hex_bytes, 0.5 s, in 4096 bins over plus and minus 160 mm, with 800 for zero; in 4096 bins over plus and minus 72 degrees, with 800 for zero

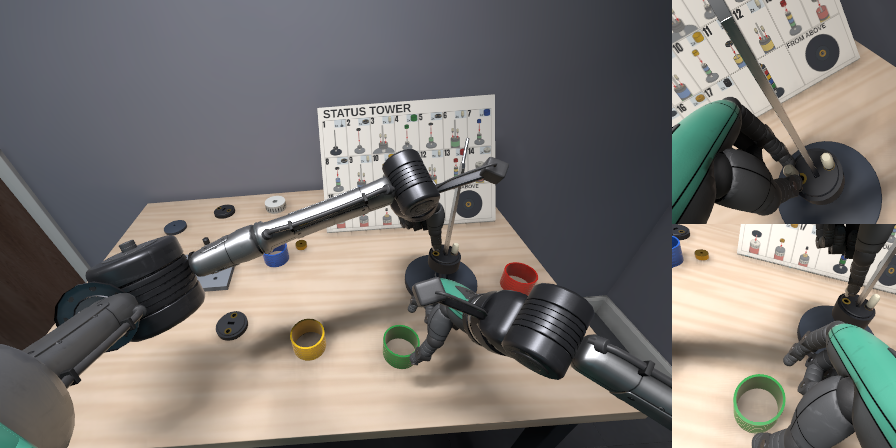R 93 429 283, -41 91 6, 14 0 99, 49, tips 15 3 125, 16 90 125, 7 44 74, -10 40 66, -21 39 59. L 156 385 438, 29 96 -2, -7 0 -100, 1, tips 15 -35 125, 16 -57 126, 6 -45 65, -10 -42 58, -22 -41 52. Base. Head 22 28. Camera 1262, -4 61 79, 100 7 0

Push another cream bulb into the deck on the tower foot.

8008008008008008007DF8008008008008008008008008008008008008008008007E17FD883800800800FFF800800800800800800800800800800800800800800800800800800800800
